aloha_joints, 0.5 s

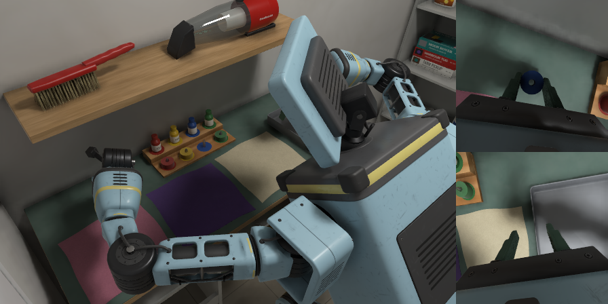R joints 136 45 -78 116 -96 95 -116, 542 -186 113, 31 3 -95, 9 -100 0, 57. L joints 132 64 -90 89 -106 66 -146, 674 448 43, 50 6 -86, 11 -99 -1, 42. Torso joints 190. Base. Camera -160 636 881, 59 -46 -67, -62 -78 -1
[2.308, 1.116, -1.572, 1.552, -1.847, 1.161, -2.543, 0.38, 2.368, 0.789, -1.354, 2.021, -1.669, 1.663, -2.017, 0.52, 0.190, 0.000, 0.000, 0.000]

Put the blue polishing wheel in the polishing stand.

[2.367, 1.035, -1.543, 1.615, -1.828, 1.267, -2.468, 0.35, 2.369, 0.789, -1.354, 2.021, -1.669, 1.664, -2.017, 0.52, 0.190, 0.000, 0.000, 0.000]
